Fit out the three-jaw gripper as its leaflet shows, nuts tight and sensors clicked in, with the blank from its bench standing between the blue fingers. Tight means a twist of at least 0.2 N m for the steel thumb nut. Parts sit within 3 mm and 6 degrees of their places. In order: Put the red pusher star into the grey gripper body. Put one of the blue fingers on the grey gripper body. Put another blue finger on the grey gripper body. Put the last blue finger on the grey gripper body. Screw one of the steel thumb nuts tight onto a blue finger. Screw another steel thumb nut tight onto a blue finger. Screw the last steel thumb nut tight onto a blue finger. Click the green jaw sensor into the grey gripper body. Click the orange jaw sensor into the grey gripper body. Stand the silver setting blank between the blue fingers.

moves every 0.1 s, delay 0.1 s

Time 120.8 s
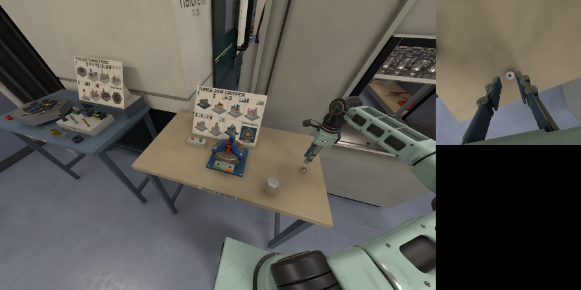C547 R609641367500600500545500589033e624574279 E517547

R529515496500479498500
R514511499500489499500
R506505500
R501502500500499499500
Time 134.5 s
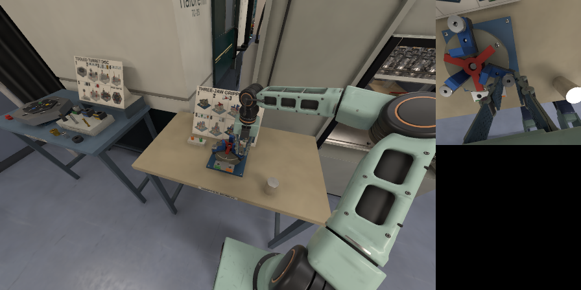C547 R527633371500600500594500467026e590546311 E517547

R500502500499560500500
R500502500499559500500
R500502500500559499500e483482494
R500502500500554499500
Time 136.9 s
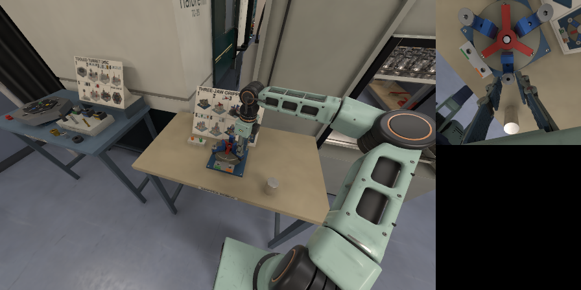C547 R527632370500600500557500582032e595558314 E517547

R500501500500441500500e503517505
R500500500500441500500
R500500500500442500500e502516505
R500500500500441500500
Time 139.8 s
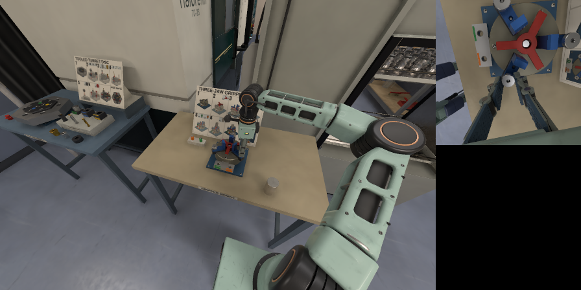C547 R527634370500600500523500597025e596563315 E517547

R500500500500559500500e495483496
R500500500500558500500
R500500500500559500500e493482495
R500500500500559500500
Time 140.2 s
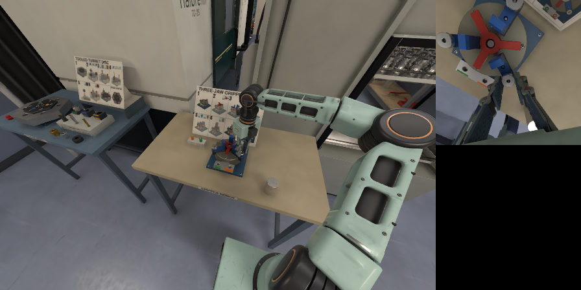C547 R527634370500600500590500543025e594556313 E517547

R500500500500558500500e491481495
R500500500500558500500
R500500500500559500500e488481495
R500500500500560499500
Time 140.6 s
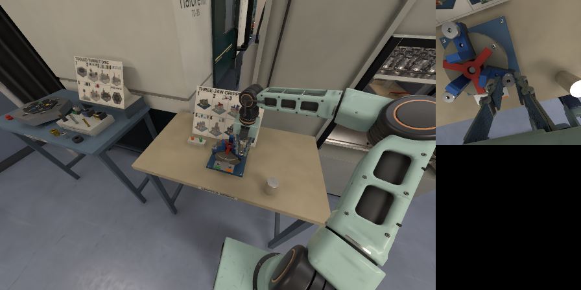C547 R527634370500600500590501457025e590547311 E517547

R500500500500558499500
R500500500500558500500e485481495
R500500500499555500500
R500500500499534500500
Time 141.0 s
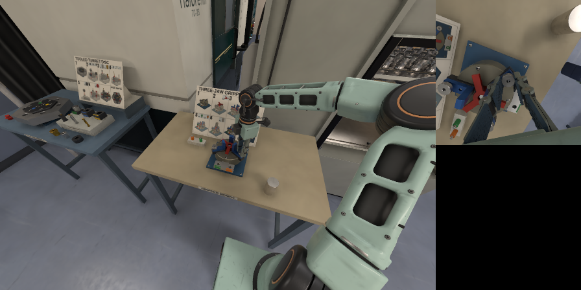C547 R527634370500600501522501402025e585538308 E517547

R500500500500511499500
hold
R500500500500500500500
R500500500500500500510
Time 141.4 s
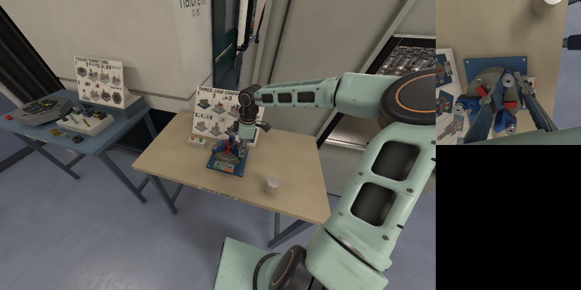C547 R527634370500600500492500400025e582535307 E517547

R500498500500500500507
R500496500500496500500
R500495500500475500500e509509501
R500495500500453500500e515517504
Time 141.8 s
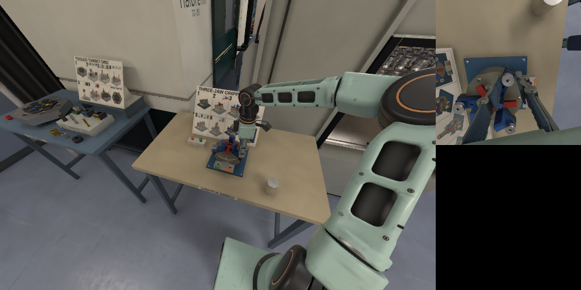C547 R527633370500600500494500400032e582535307 E517547

R500497500500443500500e516520506
R500499500500442500500
R500500500500441500500
R500501500500441500500e512521508
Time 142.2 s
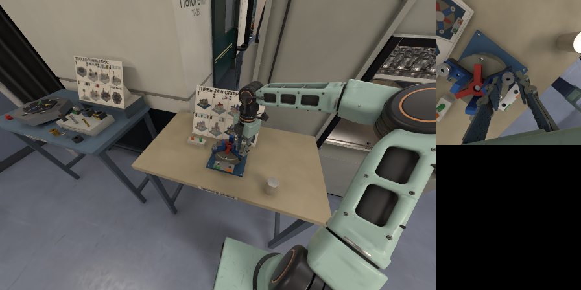C547 R527631370500600500567500425032e588543309 E517547

R500501500500441500500
R500501501500441500500e510522507
R500500500500441500500
R500500500500441500500
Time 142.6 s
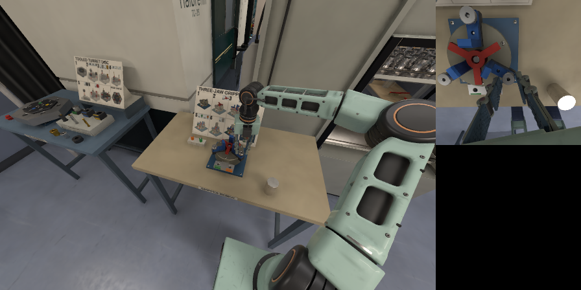C547 R527632370500600500600500506032e593552312 E517547

R500500500500441500500e506519506
R500500500500441500500
R500501500500441500500e504519506
R500500500500442500500
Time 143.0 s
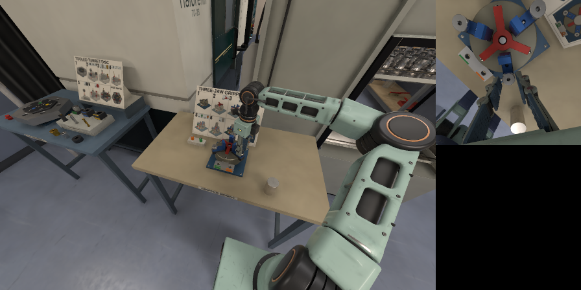C547 R527632370500600500557500582032e596560314 E517547

R500500500500441500500e502517506
R500500500500441499500
R500501500500440500500e501515505
R500500500500441500500
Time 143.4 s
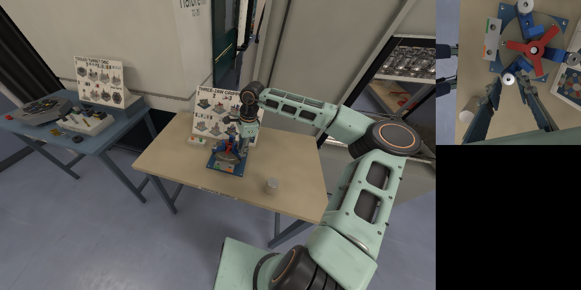C547 R527632370500600500472500596032e597567317 E517547

R500501500500442500500e501515504
R499500500500442500500
R500502500500442499500e500513504
R500503500500441500500
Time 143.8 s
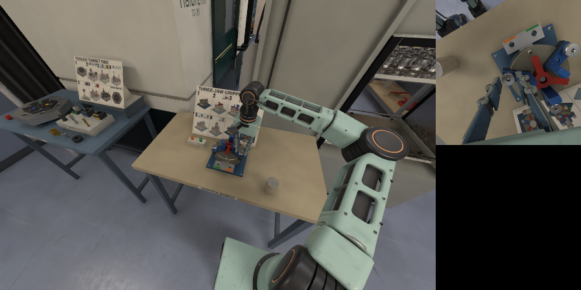C547 R527632370500600500407500538032e598573318 E517547

R500504500500440500500e500515504
R500504500500446500500e500513503
R500503500500466499500e499506502
R500502500500488499500
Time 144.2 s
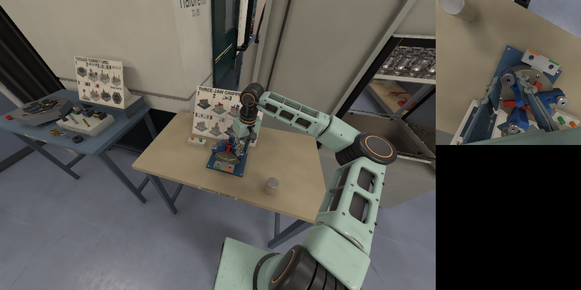C547 R527633370499600500411500453032e598579319 E517547

R500500500
hold
R500500500500500500468
R500501500
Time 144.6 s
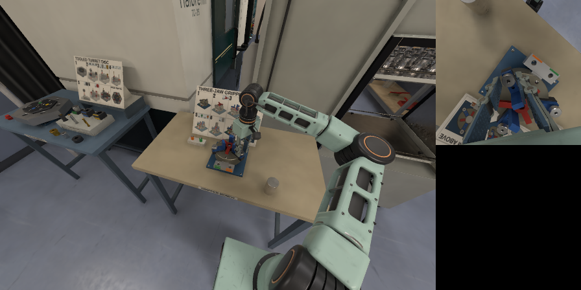C547 R527633370500600500417500444032e598579320 E517547

R500502500500505500500
R500501500500525500500
R500501500500547500500e501494498
R500501500500558500500
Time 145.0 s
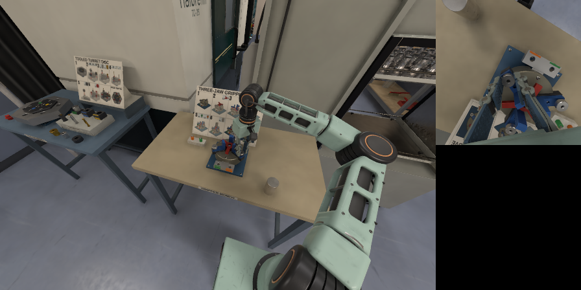C547 R527634370500600500405500467025e598578320 E517547

R500501500500559500500e501491497
R500501500500559500500
R500501500500558500500e500490497
R500501500500559500500
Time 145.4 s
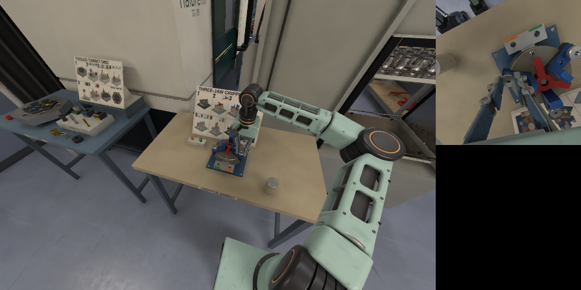C547 R527634370500600500416500554025e598574319 E517547

R500501500500559500500e500488496
R500501500500559500500
R500501500500559500500e499487496
R500501500500559500500
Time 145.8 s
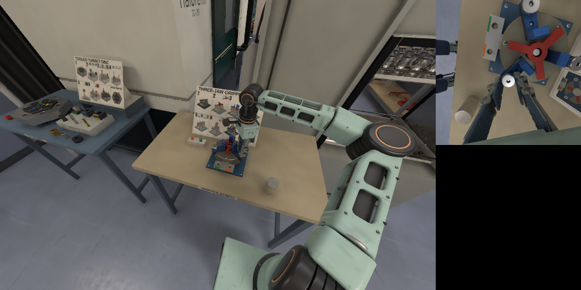C547 R527634370500600500489500599025e597568317 E517547

R500501500500559500500e498486496
R500501500500559500500
R500501500500559499500e496485496
R500501499500559499500
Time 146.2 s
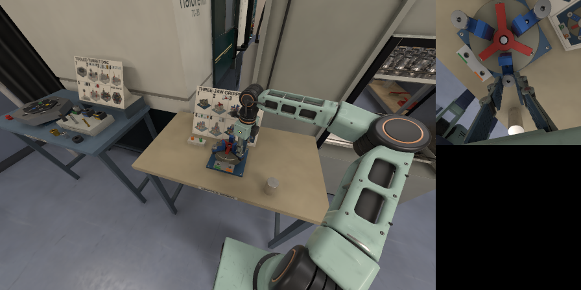C547 R527634371499600500571500570025e596562315 E517547

R500501499500559500500e495483495
R500501499500559500500
R500501499500558500500e492482496
R500501499499559499500
